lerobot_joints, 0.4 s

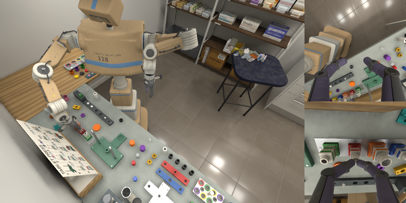R joints 88 16 -127 60 -59 27 -91, 424 -248 82, -19 8 -98, -65 -76 6, 1, tips 0 -8 145, 0 10 145. L joints 129 37 -113 135 -70 22 27, 285 247 301, 1 0 -100, 93 36 1, 37, tips 0 27 146, 0 -27 147. Torso joints 615. Base. Camera 944 227 1081, -60 4 -80, 2 100 4
{"right_j1.pos": 88.1, "right_j2.pos": 16.4, "right_j3.pos": -126.7, "right_j4.pos": 60.4, "right_j5.pos": -59.4, "right_j6.pos": 26.7, "right_j7.pos": -90.9, "right_grip.pos": 1, "right_thumb_x.pos": 0.0, "right_thumb_y.pos": -7.8, "right_thumb_z.pos": 144.5, "right_index_x.pos": 0.0, "right_index_y.pos": 9.7, "right_index_z.pos": 144.8, "left_j1.pos": 129.1, "left_j2.pos": 37.4, "left_j3.pos": -113.1, "left_j4.pos": 135.0, "left_j5.pos": -69.9, "left_j6.pos": 22.2, "left_j7.pos": 26.6, "left_grip.pos": 30, "left_thumb_x.pos": 0.0, "left_thumb_y.pos": 27.2, "left_thumb_z.pos": 146.0, "left_index_x.pos": 0.0, "left_index_y.pos": -26.7, "left_index_z.pos": 146.7, "t1.pos": 615.0, "forward.pos": 0.0, "left.pos": 0.0, "turn_left.pos": 0.0}

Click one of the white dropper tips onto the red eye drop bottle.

{"right_j1.pos": 88.4, "right_j2.pos": 17.0, "right_j3.pos": -126.4, "right_j4.pos": 61.7, "right_j5.pos": -59.4, "right_j6.pos": 25.9, "right_j7.pos": -90.5, "right_grip.pos": 0, "right_thumb_x.pos": 0.0, "right_thumb_y.pos": -6.6, "right_thumb_z.pos": 144.8, "right_index_x.pos": 0.0, "right_index_y.pos": 3.1, "right_index_z.pos": 143.7, "left_j1.pos": 129.3, "left_j2.pos": 37.5, "left_j3.pos": -113.0, "left_j4.pos": 135.5, "left_j5.pos": -69.9, "left_j6.pos": 22.3, "left_j7.pos": 26.9, "left_grip.pos": 30, "left_thumb_x.pos": 0.0, "left_thumb_y.pos": 26.6, "left_thumb_z.pos": 145.9, "left_index_x.pos": 0.0, "left_index_y.pos": -26.7, "left_index_z.pos": 146.6, "t1.pos": 614.7, "forward.pos": 0.0, "left.pos": 0.0, "turn_left.pos": 0.0}
